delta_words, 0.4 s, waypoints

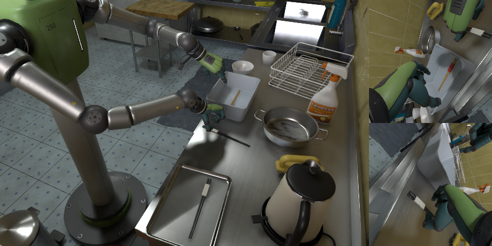R 121 730 814, 35 90 -24, 60 -1 80, 19, tips 17 23 106, 17 71 107, 6 44 74, -10 40 66, -21 39 59. L 139 616 1021, 31 87 39, -79 1 62, 49, tips 15 -3 124, 15 -91 126, 6 -43 74, -10 -40 66, -21 -39 59. Camera 1564, -1 65 76, 100 2 0

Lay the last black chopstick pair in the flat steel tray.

R right 1 down 12 away 5 tipaway 0t501500500i500500500m500500500r500500500l501500499 L open 1t500500500i500500500m500500500r500500500l500500500
